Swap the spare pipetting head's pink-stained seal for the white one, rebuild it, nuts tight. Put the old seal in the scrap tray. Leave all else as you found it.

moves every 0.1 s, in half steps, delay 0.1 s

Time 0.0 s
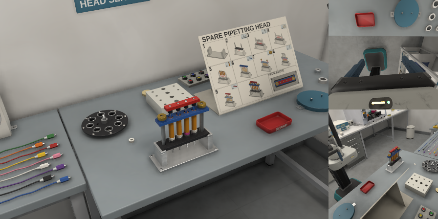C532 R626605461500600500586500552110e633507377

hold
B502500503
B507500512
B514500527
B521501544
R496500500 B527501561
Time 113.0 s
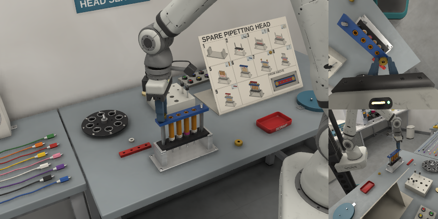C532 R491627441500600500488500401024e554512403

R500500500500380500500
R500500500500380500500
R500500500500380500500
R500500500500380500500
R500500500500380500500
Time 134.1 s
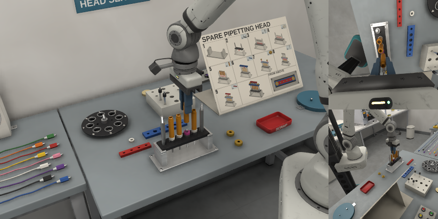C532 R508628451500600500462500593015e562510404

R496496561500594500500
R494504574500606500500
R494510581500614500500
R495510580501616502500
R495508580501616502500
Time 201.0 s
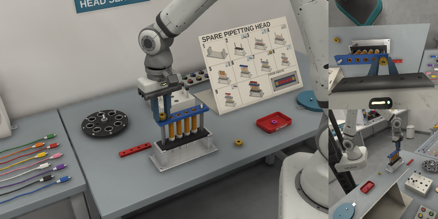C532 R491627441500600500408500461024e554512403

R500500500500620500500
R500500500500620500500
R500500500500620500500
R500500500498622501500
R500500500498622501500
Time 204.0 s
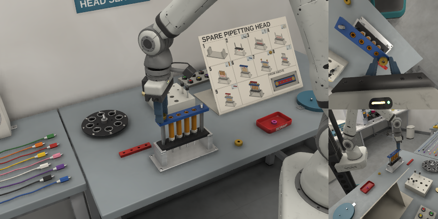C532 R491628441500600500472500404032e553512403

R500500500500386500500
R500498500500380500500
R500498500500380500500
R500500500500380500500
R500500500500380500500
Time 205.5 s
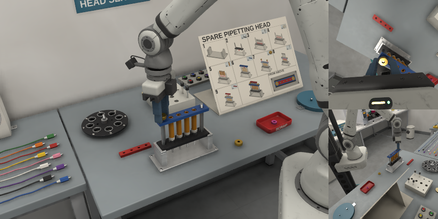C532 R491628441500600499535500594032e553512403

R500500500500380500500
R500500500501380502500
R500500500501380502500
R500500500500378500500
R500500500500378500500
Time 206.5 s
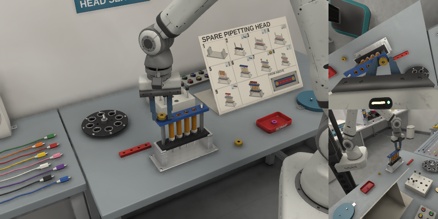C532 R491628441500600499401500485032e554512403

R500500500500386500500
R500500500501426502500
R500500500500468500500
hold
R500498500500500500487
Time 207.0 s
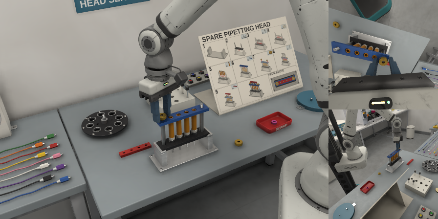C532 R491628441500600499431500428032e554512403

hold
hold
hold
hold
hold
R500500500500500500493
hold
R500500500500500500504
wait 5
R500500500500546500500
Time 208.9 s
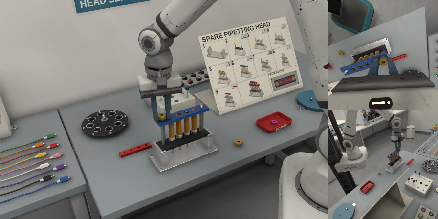C532 R491627441500600500400500491024e554512403

R500500500499620498500
R500500500499620498500
R500500500500620500500
R500500500500622500500
R500500500500622500500
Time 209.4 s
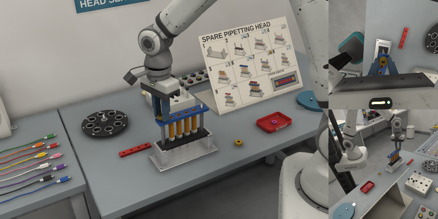C532 R491627441500600500442500581024e554512403

R500500500498620501500
R500500500500620500500
R500500500500620500500
R500500500500620500500
R500500500500620500500
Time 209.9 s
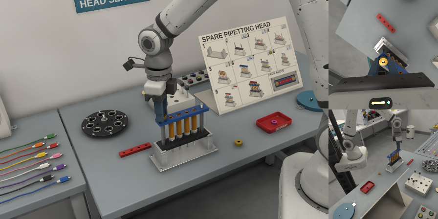C532 R491628441500600500541500591024e553512403

R500500500498622501500
R500500500498622501500
R500500500500620500500
R500500500500620500500
R500500500500620500500
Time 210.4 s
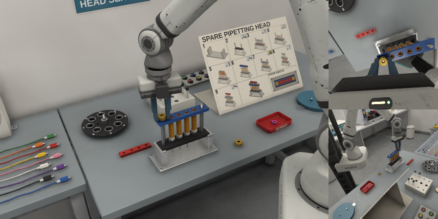C532 R491628441500600500599500510024e553512403

R500500500500622500500
R500500500500620500500
R500500500500620500500
R500500500500620500500
R500500500500622500500
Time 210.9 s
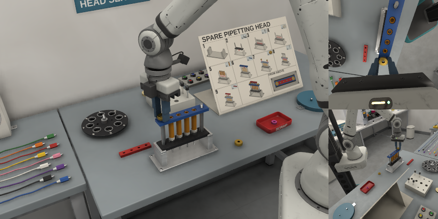C532 R491628441500600500559500420024e554512403

R500500500498622501500
R500500500498612501510
R500500500500574500508
hold
R500500500500506500500
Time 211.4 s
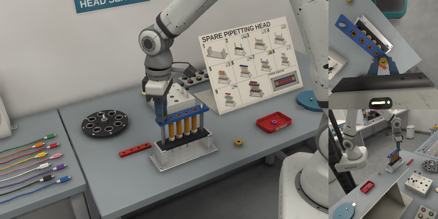C532 R491628441500600500471500404031e554512403

R500500500500494500500
R500500500500456500500
R500500500500414500500
R502500499500390500500
R502500499500386500500
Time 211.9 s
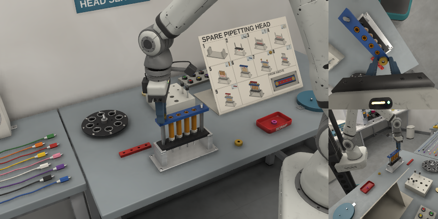C532 R491628441500600500496500400032e553512403

R500500500500386500500
R500500500500386500500
R500500500500386500500
R500500500500384500500
R500498500500384500500
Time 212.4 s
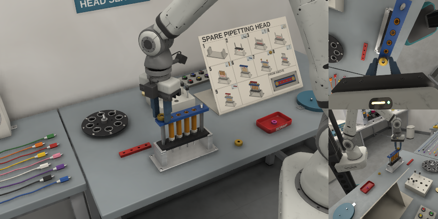C532 R491628441500600500581500441032e553512403

R500500500500386500500
R500500500500386500500
R500500500500386500500
R500498500500386500500
R500498500500386500500
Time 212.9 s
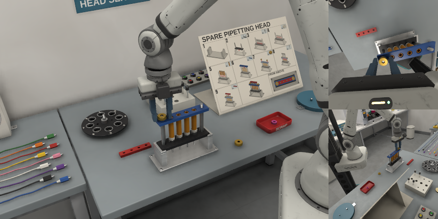C532 R491628441500600500593500536032e553512403

R500500500500384500500
R500500500500384500500
R500500500501386502500
R500500500501386502500
R502500499500386500500
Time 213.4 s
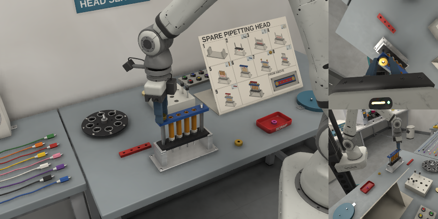C532 R490628441500600499521500598032e553512403

R500500500500384500500
R500500500500386500500
R501500502500392500500
R500500500500430500500
R500498500500470500500
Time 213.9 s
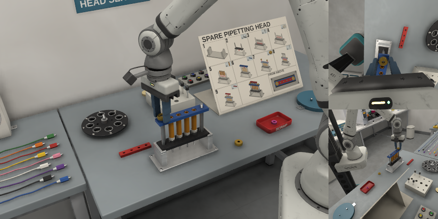C532 R491628441500600499431501572032e553512403

hold
R500500500501500502485
R500500500
hold
hold
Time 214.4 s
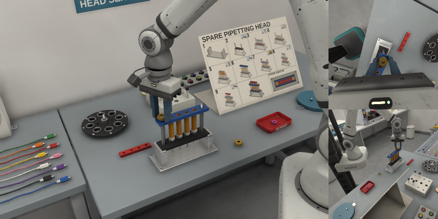C532 R491628441500600499422500562031e554512403

hold
hold
hold
R500500500500500500490
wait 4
R500500500499542498500
R500500500499586498500
R500500500499610498500
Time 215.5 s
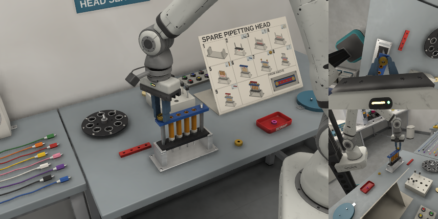C532 R491628441500600499434500575024e554512403

R502500499499610498500
R502500499499610498500
R502500499499610498500
R502500499499612498500
R500500500498612501500
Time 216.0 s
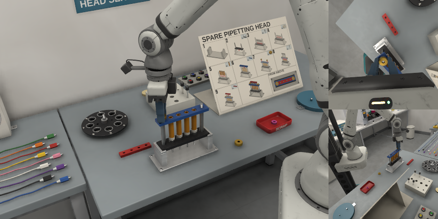C532 R491628441500600500523500597024e554512403

R500500500498612501500
R500500500498612501500
R500500500498610501500
R500500500498610501500
R500500500498612501500
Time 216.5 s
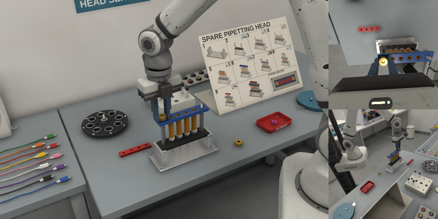C532 R491628441500600500593500537024e553512403

R500500500498612501500
R500500500498612501500
R500500500500610500500
R500500500500610500500
R500500500500610500500
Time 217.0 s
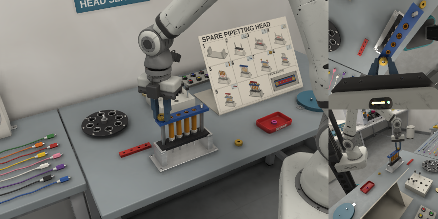C532 R491628441500600500583499445024e553512403

R500500500500612500500
R500500500500604500500
R500500500500568500500
R500500500500530500500
hold
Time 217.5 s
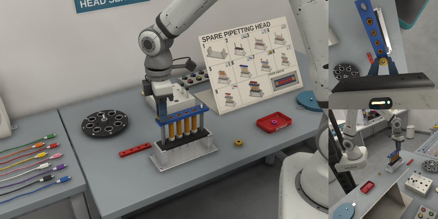C532 R491628441500600500521500402024e553512403

hold
R500500500500500500510
R500500500500500500508
hold
hold
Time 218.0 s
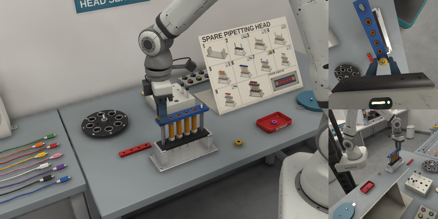C532 R491628441500600500519500402032e553512403

R500500500500492500500
R500500500500454500500
R500500500500414500500
R500500500500390500500
R500500500500384500500
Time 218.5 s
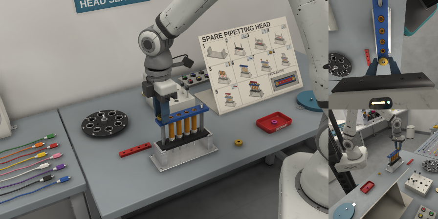C532 R491628441500600500555500416032e553512403

R500498500500382500500
R500498500500384500500
R500500500500384500500
R500500500500384500500
R502500499500384500500
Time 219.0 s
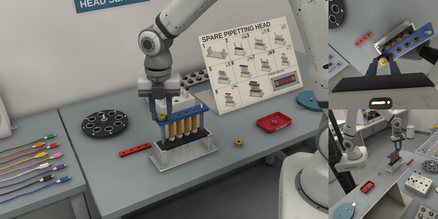C532 R491628441500600500600500502032e553512403

R502500499500384500500
R500500500500384500500
R500500500500384500500
R500500500500384500500
R500498500500382500500
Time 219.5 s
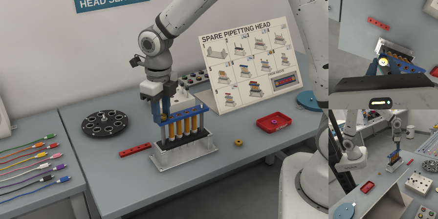C532 R491628441500600500552500585032e553512403

R500498500500382500500
R500500500500384500500
R500500500500384500500
R500500500500384500500
R500500500500384500500
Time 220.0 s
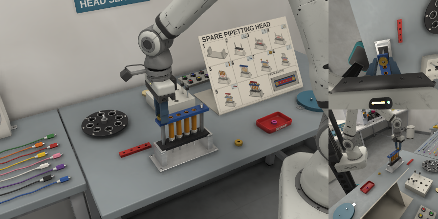C532 R491628441501600500455501589032e553512403

R502500499501384502500
R500500500501384502500
R500498500500384500500
R500500500500384500500
R500500500500384500500
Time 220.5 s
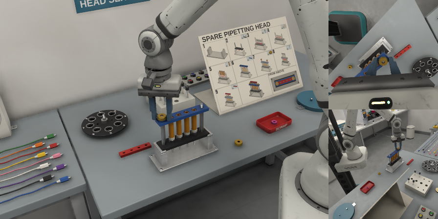C532 R491628441500600500401500510032e553512403

R501500502500384500500
R500498500500390500500
R500500500500428500500
R500500500500470500500
hold
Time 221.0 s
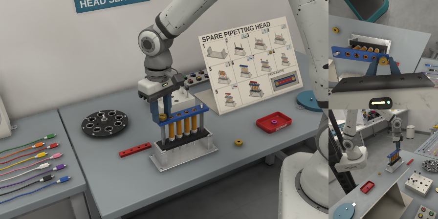C532 R491628441500600500424500434032e553512403

R500500500500500500485
hold
hold
hold
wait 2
R500498500500544500490
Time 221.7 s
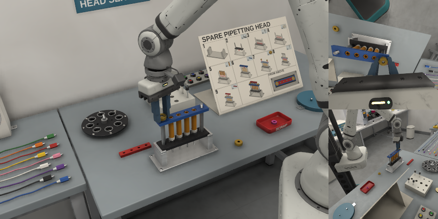C532 R491628441501600500425500434025e553512403

R500498500500590500500
R500498500500616500500
R500500500500500500500
hold
hold
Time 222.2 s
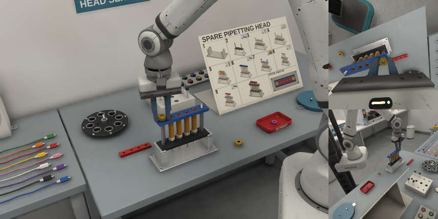C532 R491628441500600499404500473024e553512403

hold
hold
R500500500500502500500
R500500500500512500500
R500500500500524500500
R500500500500532500500
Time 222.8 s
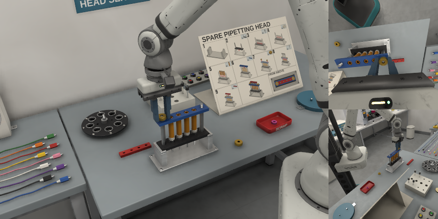C532 R491628441500600500408500462024e553512403

R500500500500534500500
R500500500500536500500
R500500500500536500500
R500500500500536500500
R500500500500534500500
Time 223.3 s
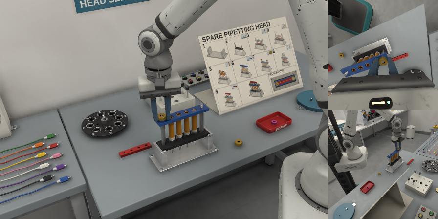C532 R491628441500600500401500488024e553512403

R500500500500524500500
hold
hold
R500500500500502500510
R500500500500502500508
hold
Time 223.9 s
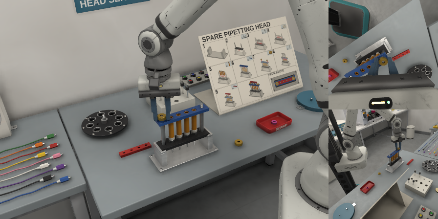C532 R491628441500600500400500501025e553512403

hold
R502500499500500500500
hold
R500498500
hold
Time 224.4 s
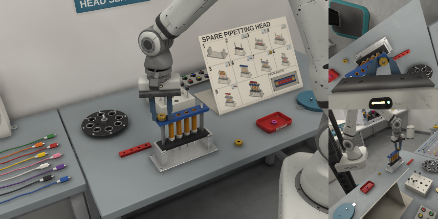C532 R491628441500600500400500501033e553512403

hold
hold
R502478499
R503458498
R517444497
R535452495500498500500
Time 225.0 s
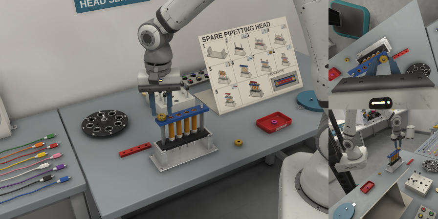C532 R491623441500600500400500501033e555511402

R565478491500496500500
R590508487500496500503
R608528488500496500500
R609532494500494500500
R608534504499494498500
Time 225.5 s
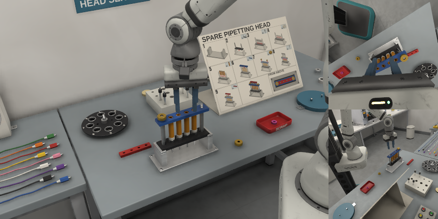C532 R511622439500600500400500498036e569507396

R607534517501494497500
R604534532502494499500
R600534544502494499503
R592540554500494500500
R583550559501494497500
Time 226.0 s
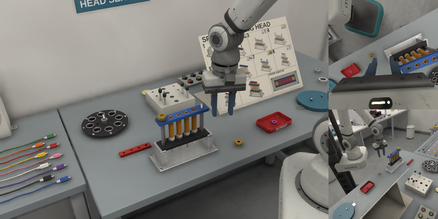C532 R536630446500600500400500493036e577505395

R569568551501496497500
R553582540
R532592525
R518594515
R508580505
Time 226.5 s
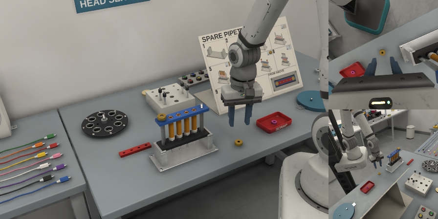C532 R550649456500600499400500491039e572510412

R502560503
R500532500
R500512500
hold
hold
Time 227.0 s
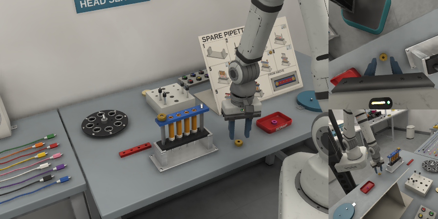C532 R551660456501600500400501491039e567515424

hold
R500514500
R500526500
R500534500
R500528500
R502518499
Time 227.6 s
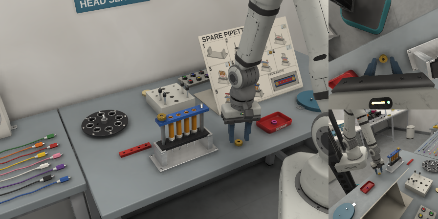C532 R550664456501600500400501491039e564518428

R500510500
hold
hold
R500500500
R500500500500498500481
hold
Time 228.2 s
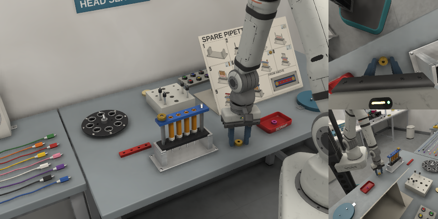C532 R550667456501600500400501490039e563520431

R500500500500500500500
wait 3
R500500500500500500492
hold
hold
R500478500
R500452500
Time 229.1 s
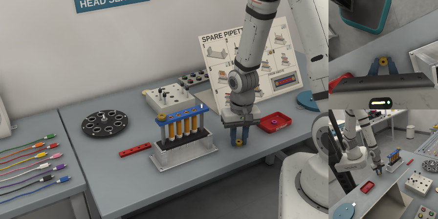C532 R550667456501600500400501490025e563520431

R502422499
R499404498
R490394499500498500500
R477392500500494500500
R458400500498484501500
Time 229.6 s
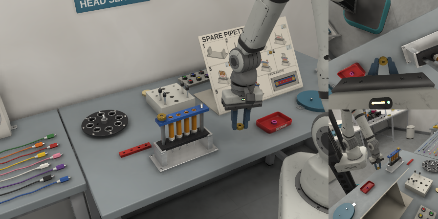C532 R550648456500600500401501490025e572510413

R443408500498474501500
R432414500498470501500
R426416498500470500500
R423418501500470500500
R425422500498470501500
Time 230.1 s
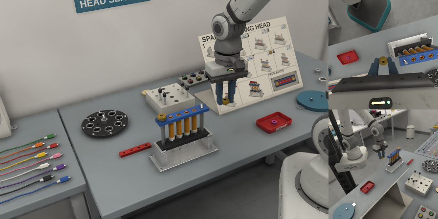C532 R536624456500600500405500470025e577506398

R432436500498472501500
R443454500498476501500
R465490500500486500500
R487518501
R498528501
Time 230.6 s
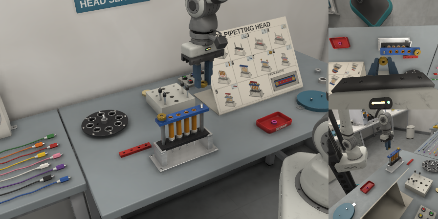C532 R521611455501600500413500450025e575506397

R500518500
R500508500
hold
hold
hold
R500502500
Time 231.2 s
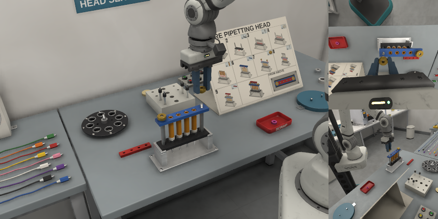C532 R520615456500600500413500450025e573506398

R502506499
R502510499
R500510500
R498510501
R499510498
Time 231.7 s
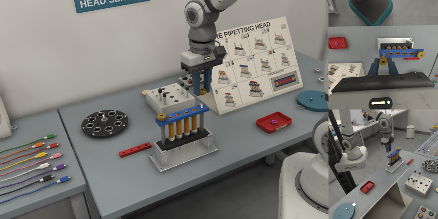C532 R520617455500600500413500450025e573506399

R501510497
R502510499
R500510500
R500512500
R499512498
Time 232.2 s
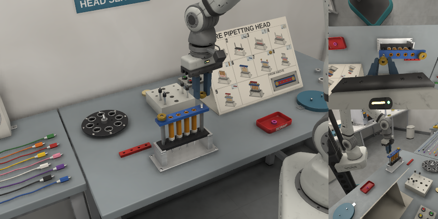C532 R520620455500600500413500450025e572507400

R500510500
R500510500
R500510500
R500510500
R500510500
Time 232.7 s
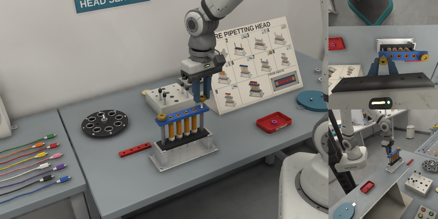C532 R520623455500600500413500450025e570507401

R500510500
R500508500
R500506500
R500506500
R500506500
